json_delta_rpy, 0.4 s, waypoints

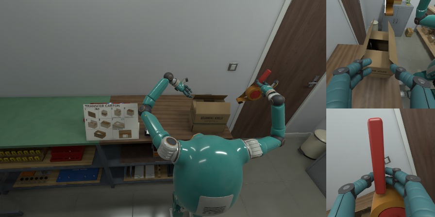R 480 -458 493, 100 -3 -7, -6 -93 -37, 15, tips 0 -18 146, 12 14 146, -12 15 146. L 519 27 356, 0 -77 -64, -100 0 1, 40, tips 0 29 145, 12 -28 146, -12 -28 146. Base. Camera -538 329 1135, 75 -7 -66, -6 -100 4

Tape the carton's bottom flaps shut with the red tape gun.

{"right": {"position": {"x": 32.5, "y": -30.8, "z": -42.2}, "rotation": {"roll": -0.4, "pitch": -0.3, "yaw": -0.1}, "grip": 0.00, "thumb": {"thumb_x": 0.0, "thumb_y": 27.2, "thumb_z": -13.4}, "index": {"index_x": 0.0, "index_y": -24.0, "index_z": -11.5}, "middle": {"middle_x": 0.0, "middle_y": -25.1, "middle_z": -13.0}}, "left": {"position": {"x": -0.2, "y": 0.2, "z": 0.0}, "thumb": {"thumb_x": 0.0, "thumb_y": 0.0, "thumb_z": 0.1}, "index": {"index_x": 0.0, "index_y": -0.1, "index_z": -0.1}, "middle": {"middle_x": 0.0, "middle_y": -0.1, "middle_z": -0.1}}}
